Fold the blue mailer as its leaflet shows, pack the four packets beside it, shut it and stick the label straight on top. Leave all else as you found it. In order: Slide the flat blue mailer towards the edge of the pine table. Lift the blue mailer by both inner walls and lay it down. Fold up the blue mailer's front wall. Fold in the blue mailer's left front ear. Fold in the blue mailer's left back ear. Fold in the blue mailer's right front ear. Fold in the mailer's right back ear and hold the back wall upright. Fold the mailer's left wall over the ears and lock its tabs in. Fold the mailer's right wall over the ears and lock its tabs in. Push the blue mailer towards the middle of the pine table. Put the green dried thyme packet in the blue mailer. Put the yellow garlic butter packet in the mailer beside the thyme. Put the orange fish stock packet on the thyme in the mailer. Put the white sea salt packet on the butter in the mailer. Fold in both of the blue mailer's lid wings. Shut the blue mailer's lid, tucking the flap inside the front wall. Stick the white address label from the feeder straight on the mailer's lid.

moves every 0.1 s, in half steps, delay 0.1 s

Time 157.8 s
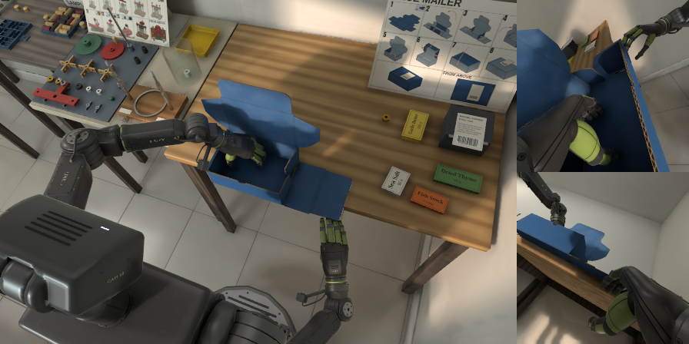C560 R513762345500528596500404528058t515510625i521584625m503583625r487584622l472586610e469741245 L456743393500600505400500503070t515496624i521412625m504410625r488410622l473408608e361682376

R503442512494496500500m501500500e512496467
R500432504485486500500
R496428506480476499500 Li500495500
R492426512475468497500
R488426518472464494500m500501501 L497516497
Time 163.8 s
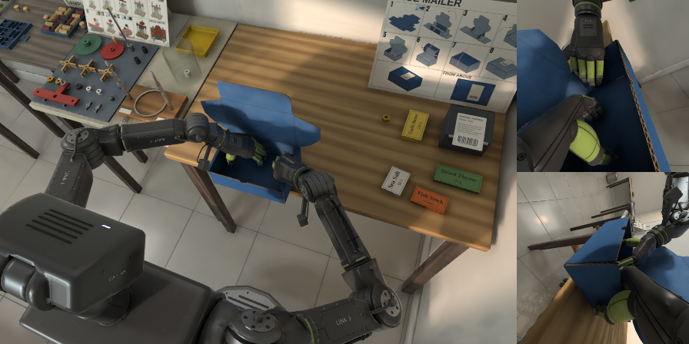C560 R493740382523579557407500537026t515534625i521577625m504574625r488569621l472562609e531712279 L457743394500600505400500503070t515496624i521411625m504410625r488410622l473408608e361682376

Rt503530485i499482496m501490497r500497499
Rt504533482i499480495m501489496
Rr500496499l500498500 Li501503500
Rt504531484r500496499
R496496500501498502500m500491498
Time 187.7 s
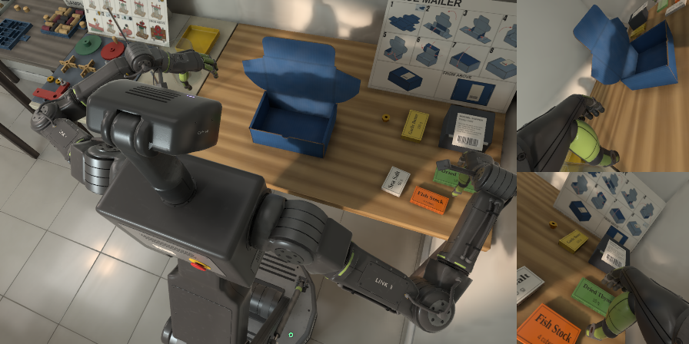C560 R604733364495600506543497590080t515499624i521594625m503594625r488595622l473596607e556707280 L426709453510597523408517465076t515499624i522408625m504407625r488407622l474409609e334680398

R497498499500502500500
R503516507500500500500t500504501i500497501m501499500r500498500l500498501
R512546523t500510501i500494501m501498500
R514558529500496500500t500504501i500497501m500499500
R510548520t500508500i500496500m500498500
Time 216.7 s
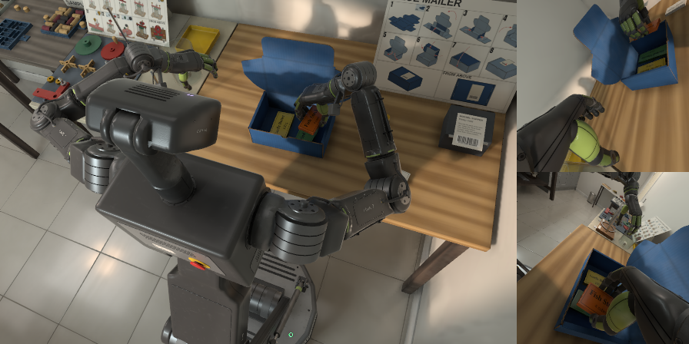C560 R509718412494600495412497548044t516516624i521575625m504575625r487574622l473571609e549708342 L426709453510597523408517465076t515499624i522408625m504407625r488407622l474409609e334680398

R485568511503490501500
R502582499
R506576498
R502558499
R500536500t499526494
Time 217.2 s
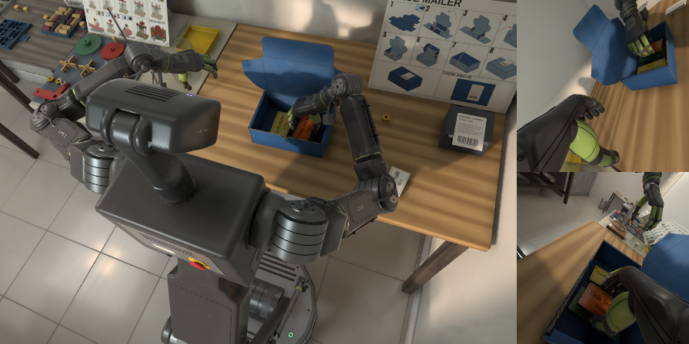C560 R504734416494600495407496537044t516516624i521575625m504575625r487574622l473571609e543713344 L426709453510597523408517465076t515499624i522408625m504407625r488407622l474409609e334680398

R500516500
hold
hold
hold
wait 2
R504498494
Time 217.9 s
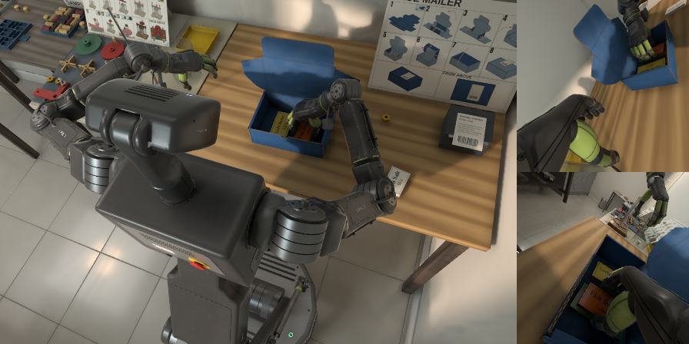C560 R504740417494600495407496537044t515516624i521575625m504575625r487574622l473571609e542715343 L425709453510597523408517465076t515499624i522408625m504407625r488407622l474409609e334680398

hold
hold
hold
Rt500514498i500492499m500496499r500498500
Rt501500500i500499500m500499500r500499500
Rt500498500i500502500m500502500r500502500l500502500
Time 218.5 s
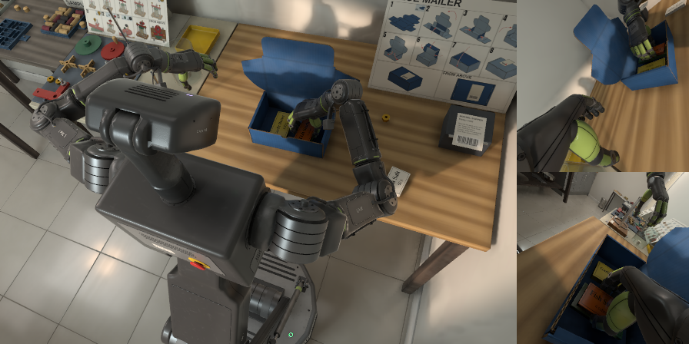C560 R504740416494600495407496537045t515515624i521575626m504575625r487574622l473571609e542715343 L425709453510597523408517465076t515499624i522408625m504407625r488407622l474409609e334680398

Rt500496500i500504500m500504500r500504500l500505500
Rt500492500i500511500m500511500r500513500l500515500
Rt500480499i500522499m500522500r500519500l499525497
Rt500482500i500520500m500521500r500519500l499522495
Rt500488500r500514499
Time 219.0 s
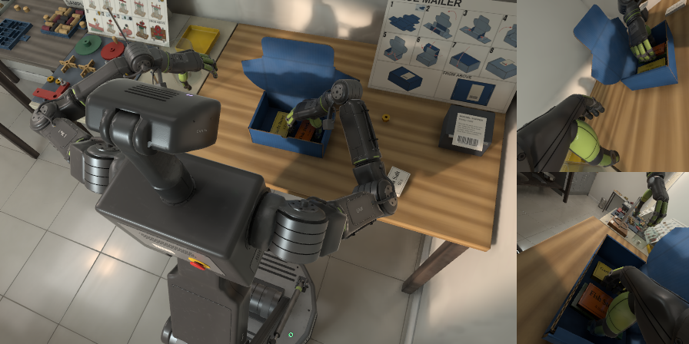C560 R504740416494600495407496537077t515500624i521592626m504591626r487590622l472592608e542715343 L426709453510597523408517465076t515499624i522408625m504407625r488407622l474409609e334680398

Rt500497500m500505500l500504498
Rt500501500
R501496497
R501494497
R499478498
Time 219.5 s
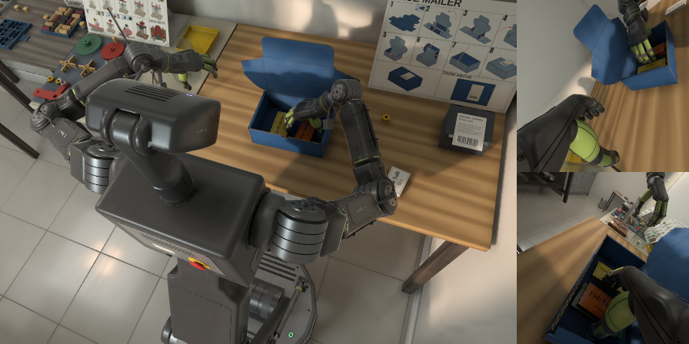C560 R504739416494600495407496537091t515494624i521600626m504600626r487600621l472598606e542715343 L426709453510597523408517465076t515499624i522408625m504407625r488407622l474409609e334680398

R495452498
R486426497
R477404497
R497412482500502500500
R543446456498504501500
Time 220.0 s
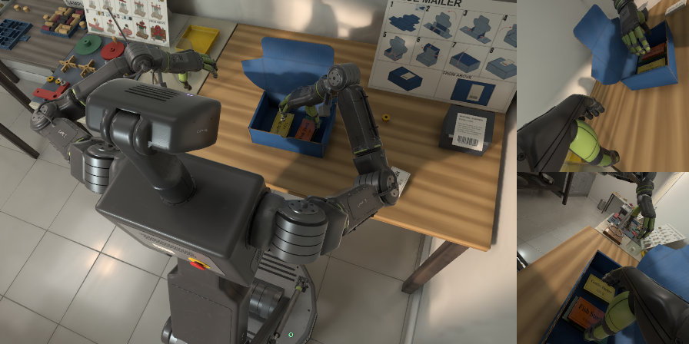C560 R501722416494600496407496537091t515494624i521600626m504600626r487600621l472598606e543710347 L425709453510597523408517465076t515499624i522408625m504407625r488407622l474409609e334680398

R579476439498508501500
R592490434500508500500
R592496434500508500500e539500428
R589502437498508501500
R587510438498508501500
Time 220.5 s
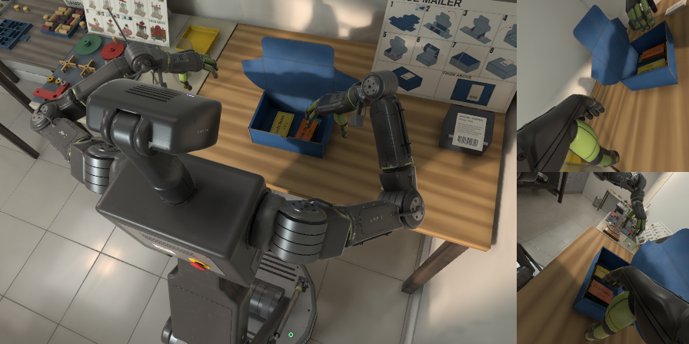C560 R522717400494600496410496544091t515494624i521600626m504600626r487600621l472598606e554708333 L426709453510597523408517465076t515499624i522408625m504407625r488407622l474409609e334680398

R586516436500508500500
R586524436500508500500
R584528437499506498500
R584534437497506499500
R581536440498508501500
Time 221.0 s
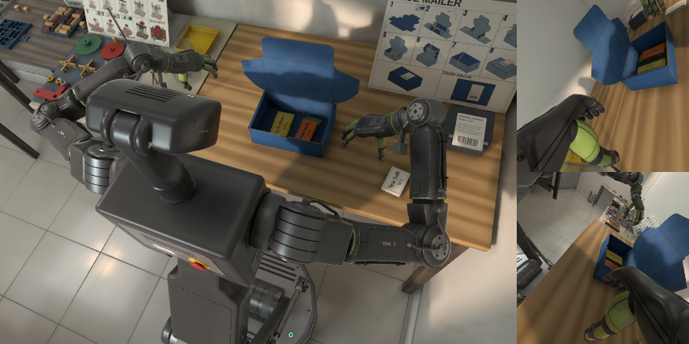C560 R543722385493600496413496549091t515494624i521600626m504600626r487600621l472598606e561706310 L426709453510597523408517465076t515499624i522408625m504407625r488407622l474409609e334680398

R571532447500508500500
R559528454499506498500
R547522463499504498500
R541518468499504498500
R529514477
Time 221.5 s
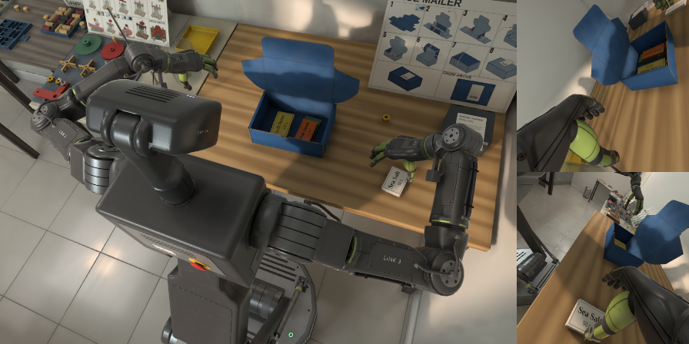C560 R562731371493600497417496555091t515494624i521600626m504600626r487600621l472598606e563702296 L426709453510597523408517465076t515499624i522408625m504407625r488407622l474409609e334680398

R512506488
hold
hold
hold
hold
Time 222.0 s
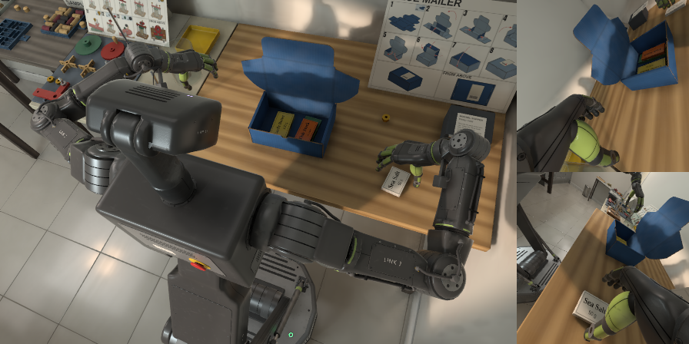C560 R565733369493600496417496555091t515494624i521600626m504600626r487600621l472598606e563702293 L426709453510597523408517465076t515499624i522408625m504407625r488407622l474409609e334680398

R497498499
R496498500
hold
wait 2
R502530499t500505500i500496500m500496500r500496500l500498501
R504560498
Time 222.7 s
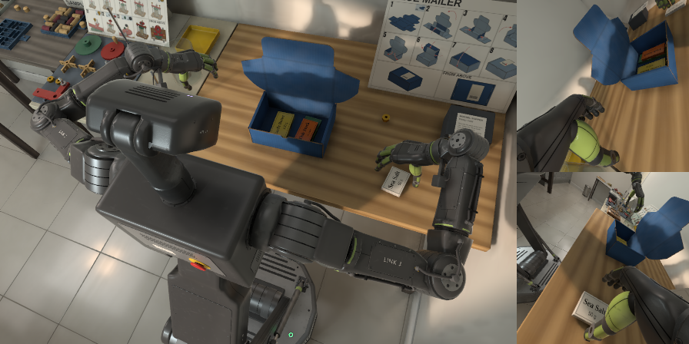C560 R565733369493600496417496555091t515494624i521600626m504600626r487600621l472598606e563702294 L426709453510597523408517465076t515499624i522408625m504407625r488407622l474409609e334680398

R501558497i500496500m500496500
R499538498t500504501i500499500m500499500
R499518498t500515501i500493501m500496500
Rt500505501i500499500m500499500
Rt500515501i500495501m500497500
